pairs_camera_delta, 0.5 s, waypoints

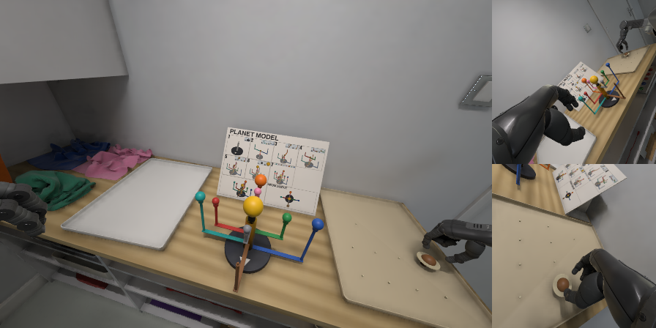R 569 259 484, -6 84 53, -60 -46 65, 19, tips 15 23 124, 15 71 125, 6 43 74, -10 41 66, -22 39 60. L -280 90 189, 24 62 74, -68 66 -33, 42, tips 15 -18 124, 24 -75 125, 6 -75 125, -10 -40 66, -22 -39 59. Base. Head -23 23. Camera 1275, 7 -84 -53

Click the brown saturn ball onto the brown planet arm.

R: position x=-2 y=+29 z=+18 thumb thumb_x=+0 thumb_y=+0 thumb_z=+0 index index_x=+0 index_y=+0 index_z=+0 middle middle_x=+0 middle_y=+0 middle_z=+0 ring ring_x=+0 ring_y=+0 ring_z=+0 little little_x=+0 little_y=+0 little_z=+0 | L: position x=+0 y=+0 z=+0 rotation rx=-0.1 ry=-0.4 rz=-0.2 grip=+1 thumb thumb_x=+0 thumb_y=+0 thumb_z=+0 index index_x=+0 index_y=-1 index_z=+1 middle middle_x=+0 middle_y=-1 middle_z=+0 ring ring_x=+0 ring_y=+0 ring_z=+0 little little_x=+0 little_y=+0 little_z=-1 | base forward=+0 left=+0 turn_left=+0.0
